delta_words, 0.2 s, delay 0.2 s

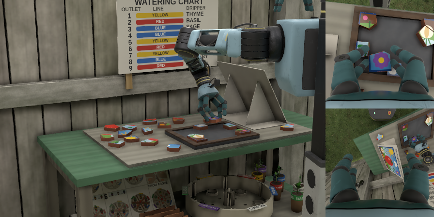R 512 41 1861, 0 100 0, -99 0 -12, 112, tips 19 -66 131, 19 66 131, -19 66 131, -19 -66 131. L 210 463 1826, 30 83 -47, -84 -1 -55, 45, tips 19 31 131, 19 -30 131, -19 -33 131, -19 33 131. Base. Camera 545, 0 23 97, 100 1 0

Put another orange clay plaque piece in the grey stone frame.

R right 1 near 1 tipaway 0 L right 34 down 10 away 37 tipaway 1 cw 9t500500500i500500500m500513498r500486498 B500500500
